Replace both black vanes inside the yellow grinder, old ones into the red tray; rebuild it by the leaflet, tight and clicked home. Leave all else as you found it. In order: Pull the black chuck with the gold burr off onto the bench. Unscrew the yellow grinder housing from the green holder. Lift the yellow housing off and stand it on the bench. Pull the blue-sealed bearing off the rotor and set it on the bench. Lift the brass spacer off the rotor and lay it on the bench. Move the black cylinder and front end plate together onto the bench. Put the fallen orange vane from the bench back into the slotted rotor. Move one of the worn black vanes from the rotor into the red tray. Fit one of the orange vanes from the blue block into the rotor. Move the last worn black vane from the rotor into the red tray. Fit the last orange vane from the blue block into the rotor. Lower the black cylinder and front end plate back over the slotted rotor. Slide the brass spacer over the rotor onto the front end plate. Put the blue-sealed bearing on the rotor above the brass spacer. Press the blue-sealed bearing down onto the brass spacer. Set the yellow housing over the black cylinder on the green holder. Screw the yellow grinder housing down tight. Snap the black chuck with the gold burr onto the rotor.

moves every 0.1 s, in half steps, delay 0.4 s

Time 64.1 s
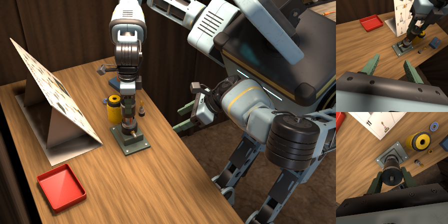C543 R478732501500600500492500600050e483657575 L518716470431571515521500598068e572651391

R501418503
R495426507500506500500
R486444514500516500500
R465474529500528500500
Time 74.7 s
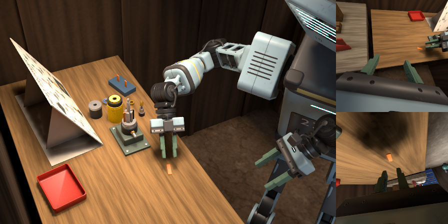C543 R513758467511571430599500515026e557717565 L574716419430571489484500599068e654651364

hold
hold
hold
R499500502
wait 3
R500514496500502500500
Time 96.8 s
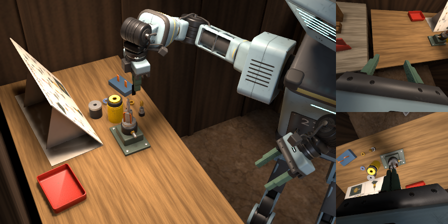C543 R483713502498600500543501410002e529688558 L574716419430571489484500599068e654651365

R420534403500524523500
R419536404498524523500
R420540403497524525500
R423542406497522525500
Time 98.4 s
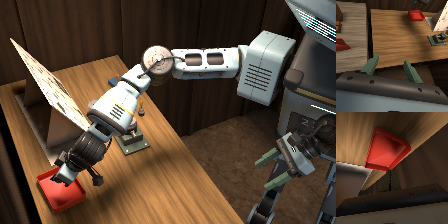C543 R427752435446583515475501403002e501675483 L574716419430571489484500599068e654651365

R501514503
R505530504e501502485
R507538505
R506534502
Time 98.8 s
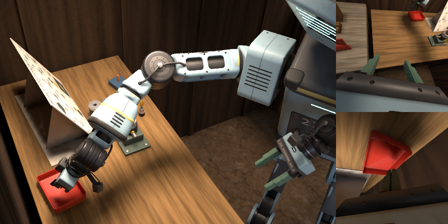C543 R427755435445582515474500403002e501676481 L574716419430571489484500599068e654651365

R506532502
R502524501500500500516
hold
R500504500
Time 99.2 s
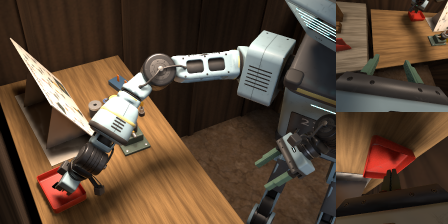C543 R428760436445582515474500403002e501676479 L574716419430571489484500599068e654651365

hold
hold
hold
R500478500
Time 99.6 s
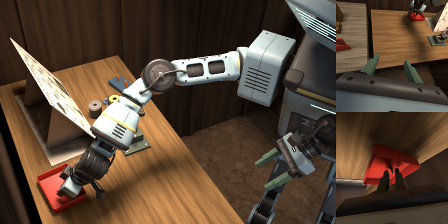C543 R428766436445582515474500403018e501679477 L574716419430571489484500599068e654651365

R500456500
R501436503498502499500
R503428508497502497500
R507422520496504494500
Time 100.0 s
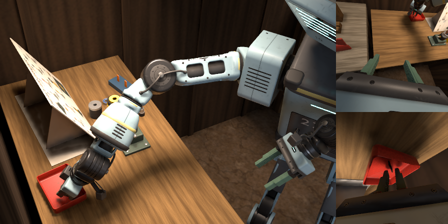C543 R428766436445582515474500403018e501679477 L574716419430571489484500599068e654651365

R511426532496506494500
R517432550495508492500e499478581
R522440564493508491500e502488595
R523450584491508490500e507500610
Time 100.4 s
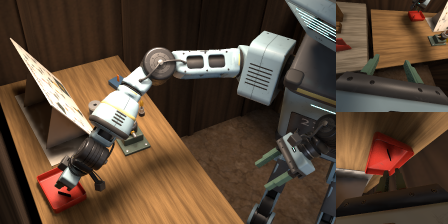C543 R429753437445583514473499404018e501672483 L574716419430571489484500599068e654651365

R530462595492510488500e515522617
R534470607492512488500
R536482612492510486500
R537490615492510486500
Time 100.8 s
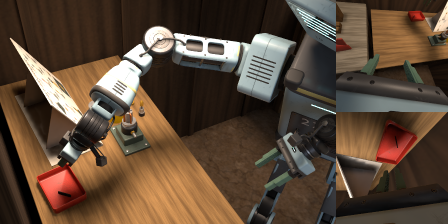C543 R432738447451586513468497405018e501666500 L574716419430571489484500599068e654651364

R537498615492512486500
R538504618494512487500e554598572
R538508620494512487500e556582560
R538512620494512487500e557568552
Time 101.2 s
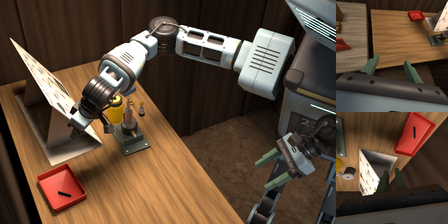C543 R439730469459591511461493408018e506676526 L574716419430571489484500599068e654651364

R536514619494512487500
R536518617496512488500e557540546
R536520619496512488500e557514552
R536522617496512488500e556496554
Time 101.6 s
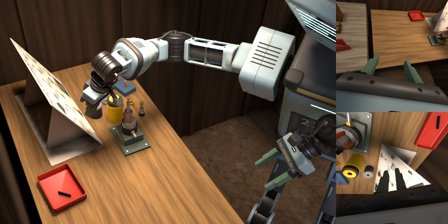C543 R447730493468595508453491412018e517697542 L574716419430571489484500599068e654651364

R535524614496512488500e558482555
R536528612494512487500e556488545
R536530612494512487500
R535536610494512487500
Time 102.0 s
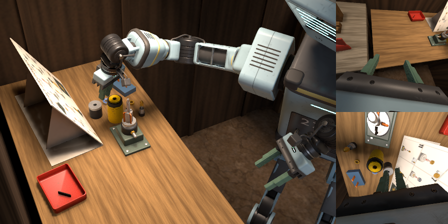C543 R455734519478597506445492417018e530706553 L574716419430571489484500599068e654651364

R534542605495512485500
R532546594497512486500
R527548575496512488500
R515544544497508490500
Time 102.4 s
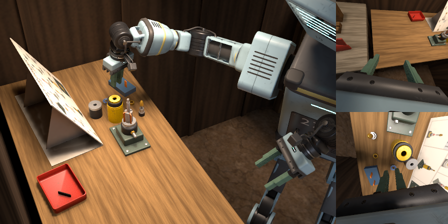C543 R462739543487599503437494422018e541704562 L574716419430571489484500599068e654651365

R506538517500506494500
R501522503
hold
hold
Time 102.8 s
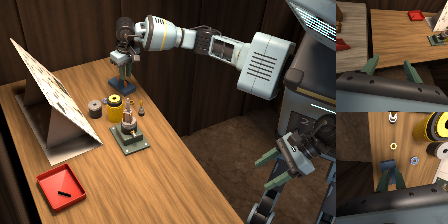C543 R469749564497600500430498429018e547705565 L574716419430571489484500599068e654651365

hold
R497518503500498500500
R496536505
R497540503500498500500
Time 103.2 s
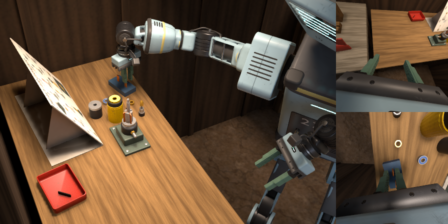C543 R470754566500600500428500431018e547706565 L574716419430571489484500599068e654651365

R497534501500498500482
R500520500
hold
hold
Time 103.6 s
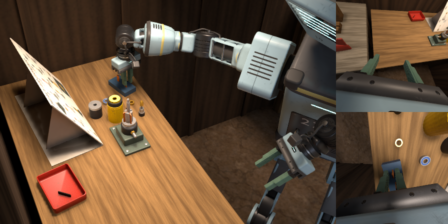C543 R469759567500600500429500430018e547707564 L574716419430571489484500599068e654651365

R500498500
R500482500
R500460500
R502438494499492502500
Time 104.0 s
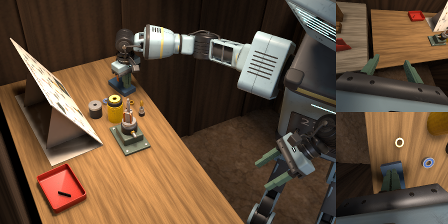C543 R469762567500600500429500429002e546709564 L574716419430571489484500599068e654651365

R504426484500482500500
R508416469500472500500e499460515
R511414450500466500500e504446519
R517416429500458500500e502446516
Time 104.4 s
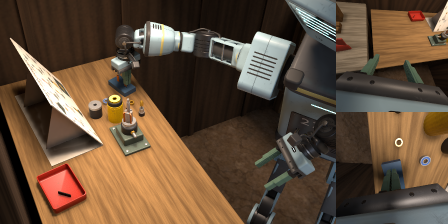C543 R469757567500600500430500429002e547707564 L574716419430571489484500599068e654651365

R523422412498452499500e495464507
R526430401498448499500
R526440394500448500500
R526450388500446500500
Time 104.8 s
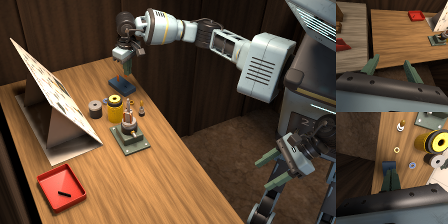C543 R471739558499600501447500415002e547698568 L574716419430571489484500599068e654651365

R528458384498442499500
R526470382498440499500
R528482384500440500500
R521502405500446500500
